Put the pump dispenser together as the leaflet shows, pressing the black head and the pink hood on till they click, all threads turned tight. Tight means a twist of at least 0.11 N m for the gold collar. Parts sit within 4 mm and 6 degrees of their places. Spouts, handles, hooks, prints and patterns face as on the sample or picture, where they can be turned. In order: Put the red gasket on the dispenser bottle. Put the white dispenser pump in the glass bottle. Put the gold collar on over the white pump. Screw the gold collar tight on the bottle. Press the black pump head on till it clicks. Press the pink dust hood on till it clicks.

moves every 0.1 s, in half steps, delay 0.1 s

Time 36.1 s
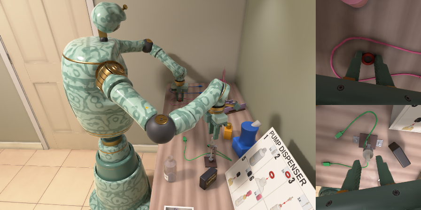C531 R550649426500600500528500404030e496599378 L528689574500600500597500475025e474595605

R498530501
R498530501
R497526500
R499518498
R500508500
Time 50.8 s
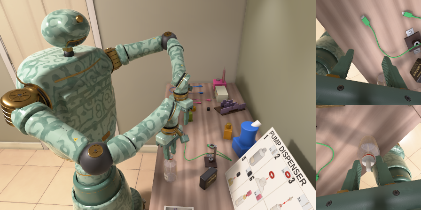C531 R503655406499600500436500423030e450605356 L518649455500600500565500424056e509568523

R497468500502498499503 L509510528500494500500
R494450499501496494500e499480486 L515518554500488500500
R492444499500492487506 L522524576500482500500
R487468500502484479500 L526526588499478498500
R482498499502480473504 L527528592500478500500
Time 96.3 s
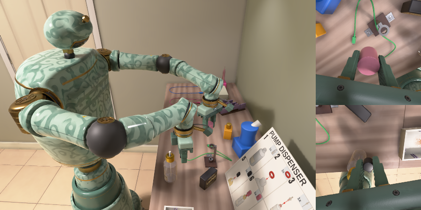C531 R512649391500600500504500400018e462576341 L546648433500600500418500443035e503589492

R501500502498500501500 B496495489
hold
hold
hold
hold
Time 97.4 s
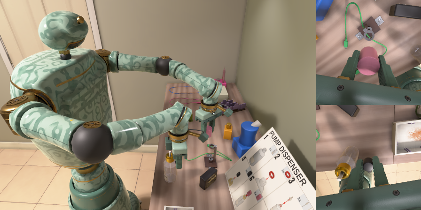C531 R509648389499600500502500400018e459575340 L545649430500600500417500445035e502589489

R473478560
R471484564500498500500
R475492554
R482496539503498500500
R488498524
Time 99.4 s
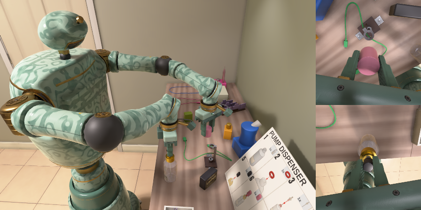C531 R502651406499600500506500400018e463576347 L544649430500600500417500445035e502589489

hold
hold
R499510498
R497502500498500501509
hold
R497502500500500500512
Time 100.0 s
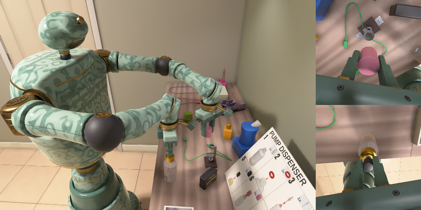C531 R502651406499600500506500400018e463575347 L545649430500600500417500445035e502589489

hold
R500496500 L497498500
R500484500 L490492497
R496468498 L481482492
R482450489 L463468480
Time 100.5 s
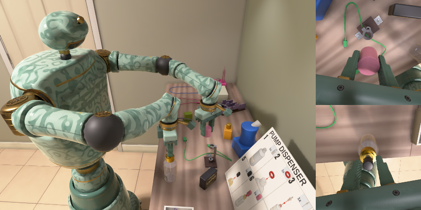C531 R502648405499600500506500400030e463573347 L543647429500600500417500445035e503588490

R462442476 L447458470
R437456460 L433458460
R419476446 L423466458
R413484440 L418478454
R411486442 L417492452
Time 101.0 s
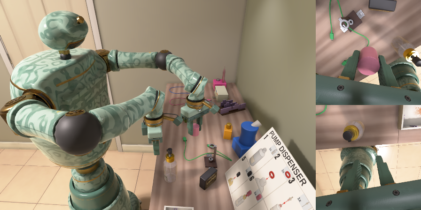C531 R485638394500600500506500400030e451565332 L525638418501600500417501445035e503581488

R411488442 L418500454
R412488443 L419502456
R426488451 L431504462
R437490460 L446504471
R457494472 L466504481
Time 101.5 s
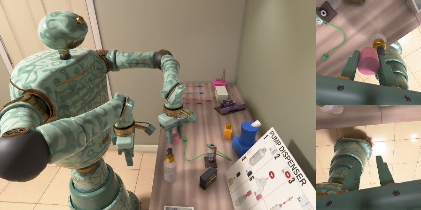C531 R464634379500600500506500400030e432563316 L505638407501600500417501445035e501579480

R475496484 L479502488
R487498492 L489500496
hold
hold
hold
L498512494
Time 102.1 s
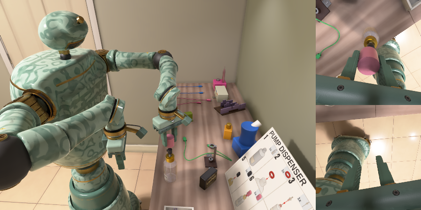C531 R461634377499600500506500400030e428563314 L502639406500600500417500445035e501579478

L497524490
L497536492
L500542497498500501500
L500538500
L500528503500500500500
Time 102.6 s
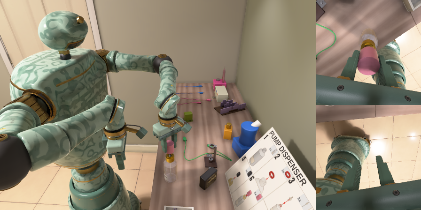C531 R461634377499600500506500400030e428563314 L502647404499600500417499445035e500585477

L498518501
L500512500
L500506500
L498502501
hold
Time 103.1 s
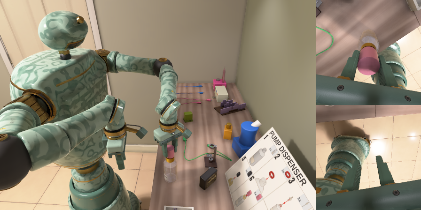C531 R461634377499600500506500400030e428563314 L502651404499600500417499445035e500587476

hold
L500504500
L500510500
L500512500
L500516500
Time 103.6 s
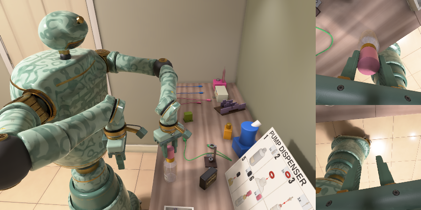C531 R461634377499600500506500400030e428563314 L502652404500600500417500445035e500588476

hold
L498518501
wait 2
L498522501
L498524501
L498526501
hold
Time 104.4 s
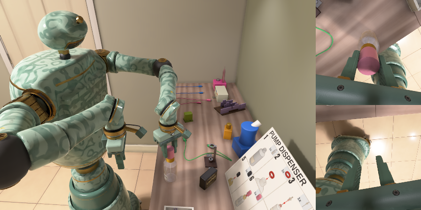C531 R460634377499600500506500400030e428563314 L502652404500600499417500445035e500588476

hold
L498530501
L498534501
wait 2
L500518500
L500504500501500502509
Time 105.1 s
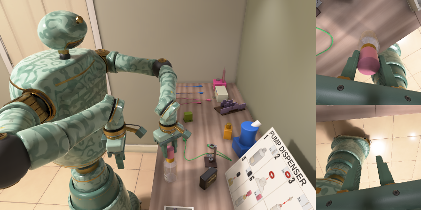C531 R460634377499600500506500400030e428563314 L502652404500600500417500445035e500588476

L498502501
L498502501500500500513
hold
L500496500
L500486500
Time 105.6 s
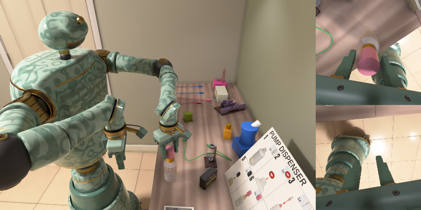C531 R461634377499600500506500400030e428563314 L502653404500600500417500445048e500588476

L500472500500500500503
L496448501
L488428501500500500524
L472420503
L455426504500500500519
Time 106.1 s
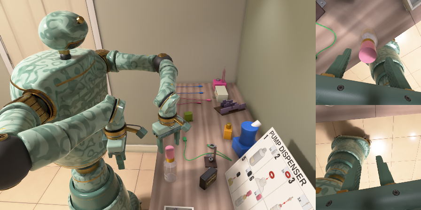C531 R461634377499600500506500400030e428563314 L500640404500600500417500445075e500577477

L452438503
L458452504501500502506
L470468503
L481482502
L490492500
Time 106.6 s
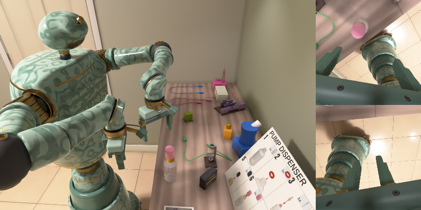C531 R461634377499600500506500400030e428563314 L490626405500600500417500445100e499567477

hold
hold
hold
hold
hold
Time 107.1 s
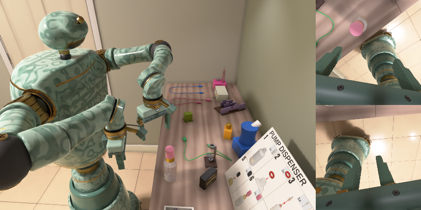C531 R461634377499600500506500400030e428563314 L489625405499600500417500445100e499567477

hold
hold
hold
hold
hold
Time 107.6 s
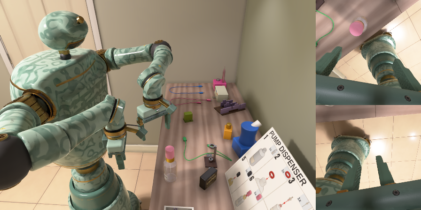C531 R461634377499600500506500400030e428563314 L489625405499600500417500445100e499567477

done
